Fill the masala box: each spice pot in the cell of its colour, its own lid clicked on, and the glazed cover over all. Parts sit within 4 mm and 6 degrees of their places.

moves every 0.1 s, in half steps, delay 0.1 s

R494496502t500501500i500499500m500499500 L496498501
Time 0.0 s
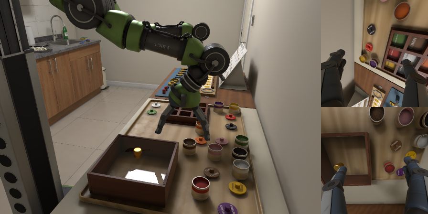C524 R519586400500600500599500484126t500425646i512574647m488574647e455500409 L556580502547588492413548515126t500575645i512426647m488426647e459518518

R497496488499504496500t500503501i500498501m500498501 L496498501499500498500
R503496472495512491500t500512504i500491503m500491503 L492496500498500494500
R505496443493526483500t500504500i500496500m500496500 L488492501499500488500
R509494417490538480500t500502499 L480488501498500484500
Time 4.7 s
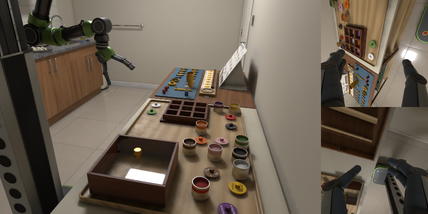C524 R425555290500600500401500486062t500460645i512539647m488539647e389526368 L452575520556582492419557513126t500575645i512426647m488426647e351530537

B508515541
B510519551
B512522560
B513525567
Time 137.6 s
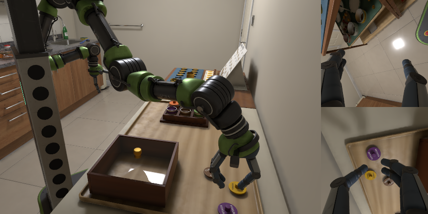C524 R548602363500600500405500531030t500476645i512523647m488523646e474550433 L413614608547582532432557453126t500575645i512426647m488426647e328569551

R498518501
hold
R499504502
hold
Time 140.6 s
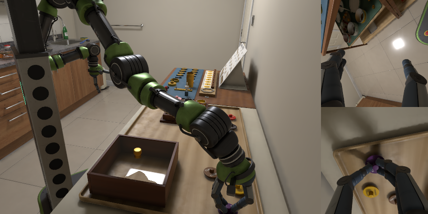C524 R548620362500600499405500531007t500487646i512511647m488511647e476548432 L412614608547582532432557453126t500575645i512426647m488426647e328569551

R497476503t500503499i500496499m500498499
R493460521502498499500t500506497i500493497m500496497
R487446549500492500500t500508497m500496497
R479446585500486500500t500507497i500495498
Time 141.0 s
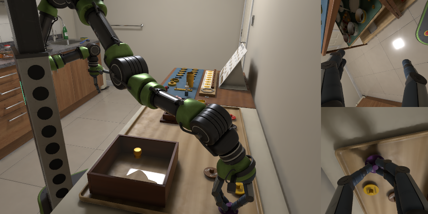C524 R548617362500600500405500531005t500488646i512510647m488510647e475549433 L413614608546582532432557453126t500575645i512426647m488426647e328569551

R472452614500480500500t500507497i500494498m500495498
R467462632500478500500t500508497m500494498
R465470641502476501500t500509497i500492498
R464474643502474501500i500492497
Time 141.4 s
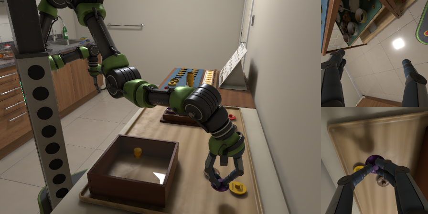C524 R545609378501600499403501522004t500489645i512510647m488509646e468562445 L412614609546582532432557453126t500575645i512426647m488426647e328569551

R464476643502474501500
R464476643501474502500
R466476643500476500500
R466476643502476499500
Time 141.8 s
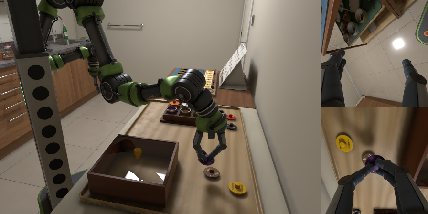C524 R539605402500600499400500508003t500489645i512509647m488510646e459572459 L413614608546582532432557453126t500575645i512426647m488426647e328569551

R466478643502476501500
R466478643502474501500
R466478643502474501500
R464476643502474499500
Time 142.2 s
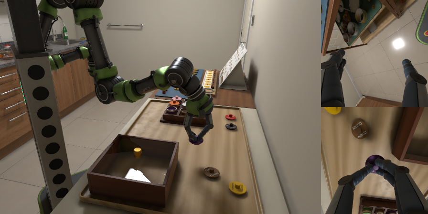C524 R534601425500600499400500494003t500489645i512509647m488510646e450577471 L413614608546582532432557453126t500575645i512426647m488426647e328569551

R464476643502474499500
R464476643502476499500
R466478643501476502500
R466478643501476502500
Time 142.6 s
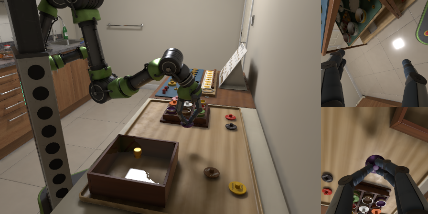C524 R528598449501600499402501480003t500489645i512509647m488510646e441580480 L413614609546582532432557453126t500575645i512426647m488426647e328569551

R465478641501474502500
R465476641502474499500
R465476641502474499500
R465478641502476499500
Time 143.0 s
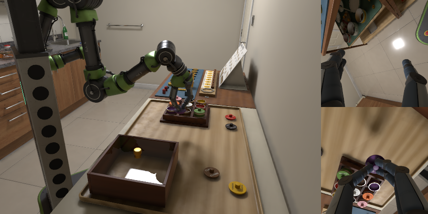C524 R523594472500600499406500466003t500489645i512509647m488510646e433581485 L413614609547582532432557453126t500575645i512426647m488426647e328569551

R467482638502476501500
R470490627502478501500
R473500610502480501500
R479516581502486499500
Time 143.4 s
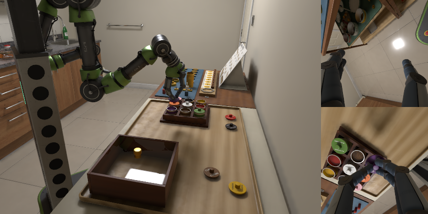C524 R517591495500600499412500453003t500489645i512509647m488510646e429581486 L412614609547582532432557453126t500575645i512426647m488426647e328569551

R488528547502492499500
R493532521
R497526505
hold
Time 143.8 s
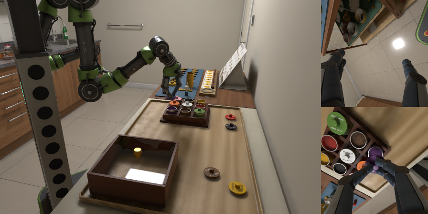C524 R515594506500600500415500448003t500489645i512509647m488510646e425581486 L412614609547582532432557453126t500575645i512426647m488426647e328569551

R500506500
R500502500
hold
hold
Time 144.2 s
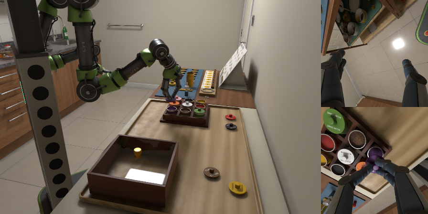C524 R515596506500600500415500448003t500489645i512509647m488510646e424581485 L412614609547582532432557453126t500575645i512426647m488426647e328569551

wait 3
R499500498
hold
Ri500491496m500495498
hold
hold
R502508493t500506497i500494497m500497499
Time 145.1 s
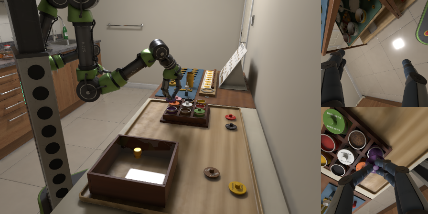C524 R515597506500600500415500448003t500489645i512509647m488510646e424581485 L412614609547582532432557453126t500575645i512426647m488426647e328569551

R504518486
R507530481
R506538484
R503540489
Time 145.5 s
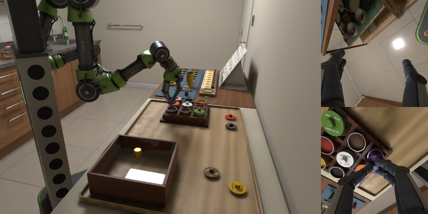C524 R516599504500600500415500448004t500489645i512509646m488510647e424581485 L412614609547582532432557453126t500575645i512426647m488426647e328569551

R500536494
R499530498
R500524500
R500522500
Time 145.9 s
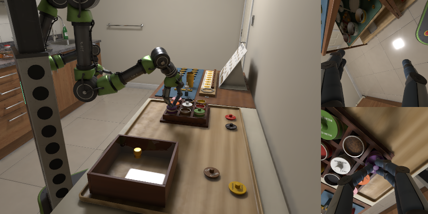C524 R516605503500600500415500448004t500489645i512509646m488510647e421581485 L412614609547582532432557453126t500575645i512426647m488426647e328569551

R498522501
R498526499
R498530499t500507498i500492498
R499530498t500508497i500493498m500494498
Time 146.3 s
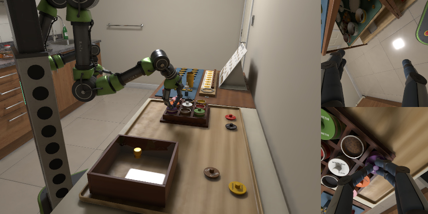C524 R516607503501600500415501448003t500489645i512509646m488510646e420581485 L412614609547582532432557453126t500575645i512426647m488426647e328569551

Rm500493498
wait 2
R499522498
R499516498t500506498i500495499m500495499
R499508498t500502500i500498500m500498500
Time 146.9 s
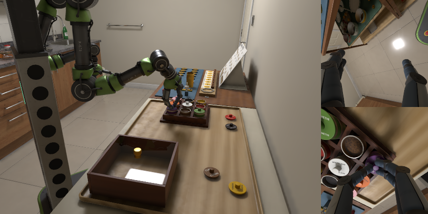C524 R516607503501600500415501448003t500489644i512509646m488509646e420581485 L412614609547582532432557453126t500575645i512426647m488426647e328569551

R499502498t500499500i500501500m500501500
R500500500t500498500i500502500m500502500
R500496500t500497500i500503500m500503500
R498494501
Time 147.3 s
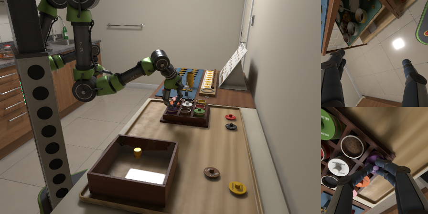C524 R516607503500600500415500448005t500488644i512510646m488510646e421581485 L412614609547582532432557453126t500575645i512426647m488426647e328569551

R498488499
R498476499m500501500
R500464494
R508456471i500501500
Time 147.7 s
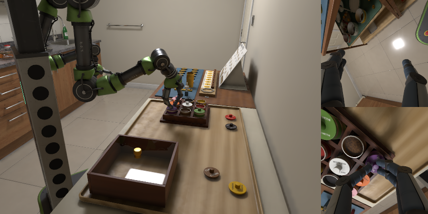C524 R516606503500600500415500448009t500486645i512512646m488513646e421581485 L412614609547582532432557453126t500575645i512426647m488426647e328569551

R517456443t500496500i500505500m500504500
R526468409t500495501m500505501
R532480387t500495501i500505501m500505501
R534490372t500495501i500505501m500506501
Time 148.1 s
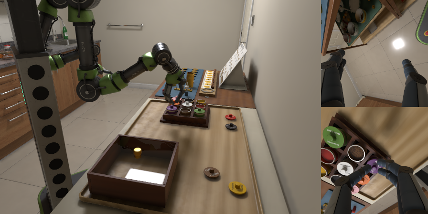C524 R519599495500600500415500448015t500483645i512515646m488515646e426581486 L412614609547582532432557453126t500575645i512426647m488426647e328569551

R537496367t500495500i500505500m500505500
R536498365t500495500i500505500m500505500
R537500367
R537500367
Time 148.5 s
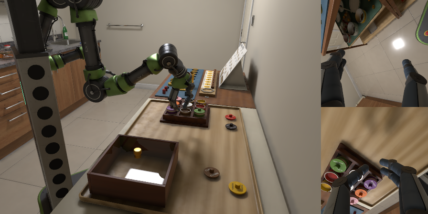C524 R525598474500600501415500448026t500478645i512521646m488521647e435581484 L412614609547582532432557453126t500575645i512426647m488426647e328569551

R537500367
R535500367
R535500367
R535498367
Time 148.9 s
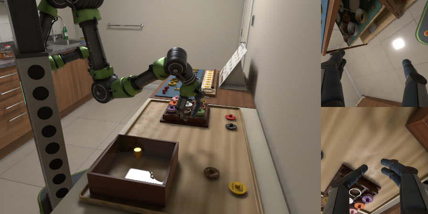C524 R531598452500600501415500448030t500476646i512522647m488523647e446579477 L413614609547582532432557453126t500575645i512426647m488426647e328569551

R537498367
R537498367
R535500367
R533502370
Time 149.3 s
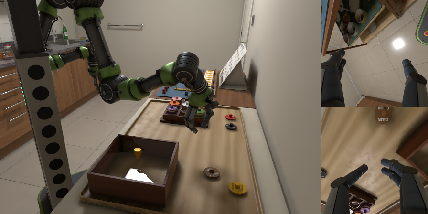C524 R537598432500600501415500448030t500476646i512523647m488523647e457574466 L413614608547582532432557453126t500575645i512426647m488426647e328569551

R533506374
R529514390
R523522412
R514530446
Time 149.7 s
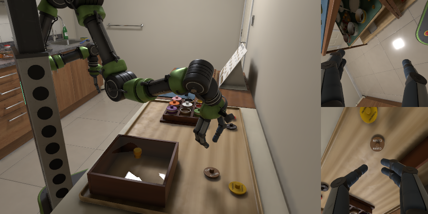C524 R543600408500600501415500448030t500476646i512523647m488523647e466567453 L413614608547582532432557453126t500575645i512426647m488426647e328569551

R505532474
R500528494
R498518501
R498508501
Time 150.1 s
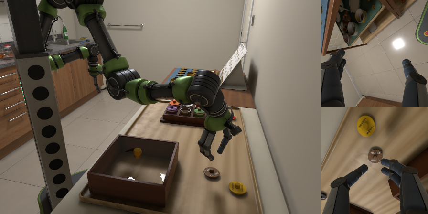C524 R545605401500600500415500448030t500476646i512523647m488523647e468564449 L413614608547582532432557453126t500575645i512426647m488426647e328569551

R498504501
hold
hold
hold
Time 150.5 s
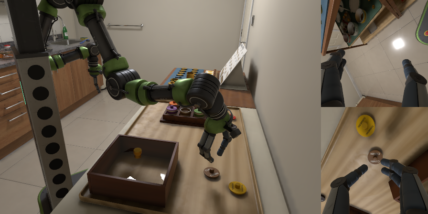C524 R545606401500600500415500448030t500476646i512523647m488523647e468564450 L413614608547582532432557453126t500575645i512426647m488426647e328569551

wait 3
R499496502
hold
hold
R497498503
hold
hold
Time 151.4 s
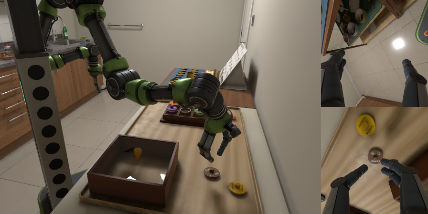C524 R545606401500600500415500448030t500476646i512523647m488523647e468564450 L413614608547582532432557453126t500575645i512426647m488426647e328569551

R498498501
R498506501t500502499i500498499m500498499
R498522501t500506498i500496499m500495499
R498542501t500501500i500499500m500499500
R498556501t500503500i500498500m500498500
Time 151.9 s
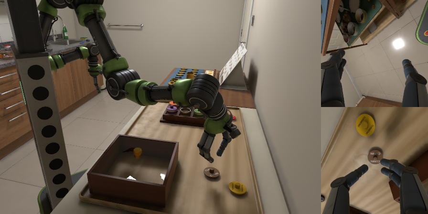C524 R545607401500600500415500448027t500478645i512521646m488521646e467565450 L413614608547582532432557453126t500575645i512426647m488426647e328569551

R498558501t500501501i500499501m500498501
R498552501t500501500i500499500m500499500
R498538501t500504499i500497499m500496499
R499522502t500504500i500495500m500495500
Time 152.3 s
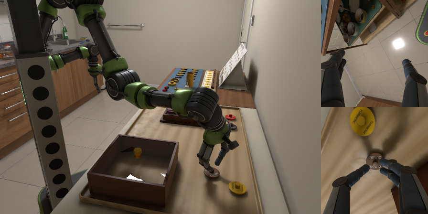C524 R545617401500600500415500448022t500480645i512520646m488519647e467565450 L413614608547582532432557453126t500575645i512426647m488426647e328569551

hold
R499502502t500503501m500496501
R498500501t500503500i500496500m500495500
Rt500504500i500495500m500495500
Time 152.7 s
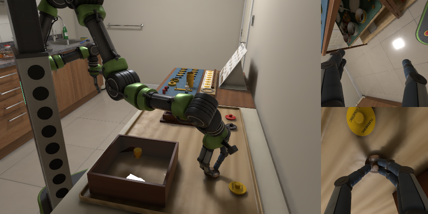C524 R545620401500600500415500448014t500484645i512515646m488515647e467565451 L413614608547582532432557453126t500575645i512426647m488426647e328569551

Rt500504500m500495500
Rt500504500i500496500m500495500
R498498501t500499500i500495500m500495500
R498486501i500500499m500497500
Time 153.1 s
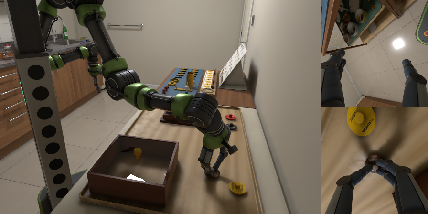C524 R545620401500600500415500448007t500487645i512512647m488510647e467565451 L412614608547582532432557453126t500575645i512426647m488426647e328569551

R497468505t500504499i500498499m500498499
R495446524t500509497i500497498m500497498
R492430550t500511496i500495498m500496497
R487432585i500494498m500495498
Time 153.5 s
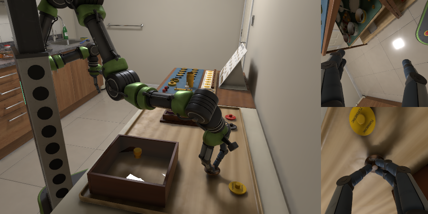C524 R545616402500600500415500448005t500487645i512511646m488508647e466566451 L413614608546582532432557453126t500575645i512426647m488426647e328569551

R483442609i500493498m500494498
R480456626m500494498
R479464631t500507497
R478470633i500493497
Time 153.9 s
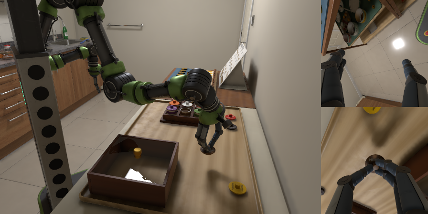C524 R543606418500600500415500448003t500489645i512511647m488508646e462571460 L412614609546582532432557453126t500575645i512426647m488426647e328569551

R478470633
R478472635
R478472635
R478472635
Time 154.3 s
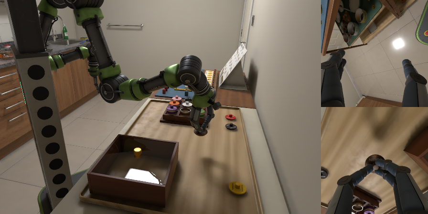C524 R540601440500600500415500448003t500489645i512511646m488508646e455576471 L413614608546582532432557453126t500575645i512426647m488426647e328569551

R478472635
R478472635
R478472635
R478472633
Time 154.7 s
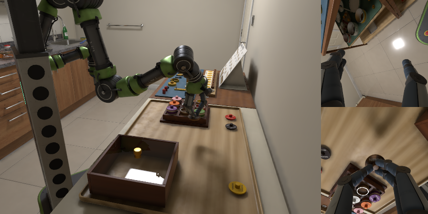C524 R537597463500600500415500448003t500489645i512511646m488508646e448579479 L413614609546582532432557453126t500575645i512426647m488426647e328569551

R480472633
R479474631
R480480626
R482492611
